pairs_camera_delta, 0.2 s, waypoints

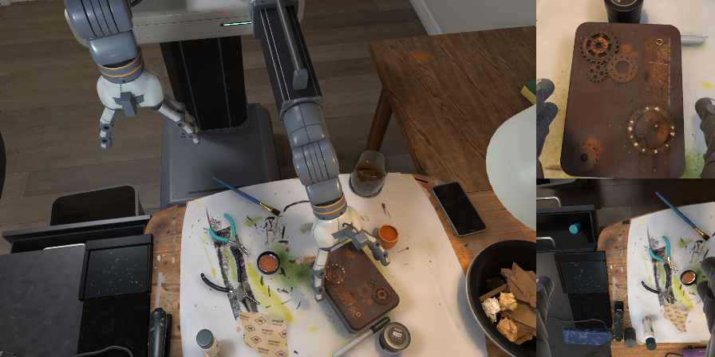R -199 -69 694, 1 56 83, 99 -11 6, 126, tips 0 -75 146, 12 74 147, -12 74 147. L 156 181 774, 32 85 42, -86 44 -24, 126, tips 0 73 146, 12 -70 147, -12 -71 147. Camera 806, -1 -56 -83

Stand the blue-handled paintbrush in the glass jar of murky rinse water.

R: position x=-20 y=+2 z=-1 rotation rx=-0.1 ry=+0.0 rz=+0.0 | L: position x=-7 y=-20 z=-18 rotation rx=+0.5 ry=-1.0 rz=-0.5 grip=-21 thumb thumb_x=+0 thumb_y=-11 thumb_z=+0 index index_x=+0 index_y=+11 index_z=+0 middle middle_x=+0 middle_y=+11 middle_z=+0
